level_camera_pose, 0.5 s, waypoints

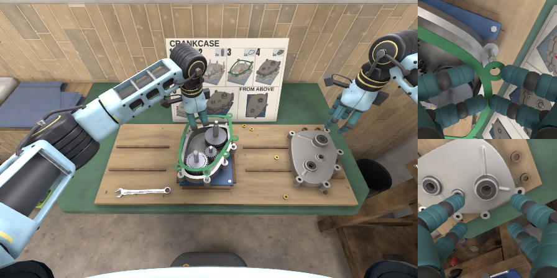R 380 437 371, 0 100 0, 51 0 86, 48, tips 19 -32 131, 19 32 131, -19 32 131, -19 -32 131. L -43 485 412, 2 100 5, -31 -4 95, 22, tips 19 20 108, 19 -19 107, -19 -8 109, -19 9 109. Base. Head 0 55. Camera 606, 0 82 57, 100 0 0
R595609343500600500551500586048t500500500i500500500m500500500r500500500 L489621353502600505469496595022t500500500i500500500m500500500r500500500 B500500500 E500500

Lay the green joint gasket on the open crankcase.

L489628353502600505468496595008t500498499i500502499m500506495r500494496
